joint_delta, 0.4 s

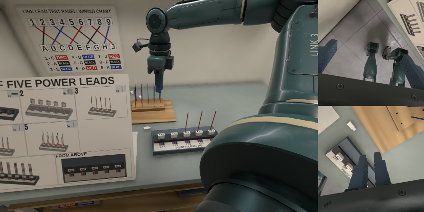R joints -21 129 23 101 125 -81 -10, 422 -363 172, 0 0 -100, 54 -84 0, 12. L joints 140 38 -120 85 -53 98 -141, 460 233 269, 0 0 -100, 0 -100 0, 110. Torso joints 260. Base. Head -43 35. Camera 94 -60 405, 60 -55 -58, -68 -73 0

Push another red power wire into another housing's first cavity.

R301576609295510509436500 L500500500500501500500500
